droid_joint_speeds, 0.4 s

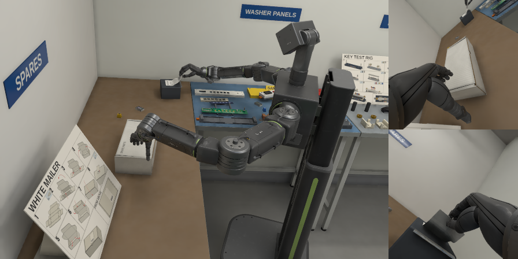R joints 61 63 -78 52 30 44 54, 661 -458 927, 78 37 -51, 46 21 86, 0, tips 13 33 104, 17 43 105, 3 43 105, -10 41 102, -23 40 91. L joints 91 69 -90 85 116 -58 -41, 556 341 938, 4 -5 -100, -64 77 -7, 81, tips 13 10 103, 18 -90 104, 3 -89 105, -11 -90 102, -24 -88 86. Torso joints 642. Base. Camera 128 1381 1709, 19 -84 -51, -96 -27 8

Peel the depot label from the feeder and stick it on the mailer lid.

[0.28, 0.02, -0.06, 0.08, -0.20, -0.18, 0.25, 1.00, 0.000, 0.000, 0.000, 0.000, -0.002, -0.002, 0.000, 0.000, 0.000, 0.000, 0.000, 0.000, 0.000, 0.000, 0.000, 0.00, 0.00, 0.00, 0.01, 0.00, 0.00, 0.00, 0.00, 0.000, 0.000, 0.000, 0.000, 0.000, 0.000, 0.000, 0.000, 0.000, 0.000, 0.000, 0.000, 0.000, 0.000, 0.000, 0.000, 0.000, 0.000, 0.000]
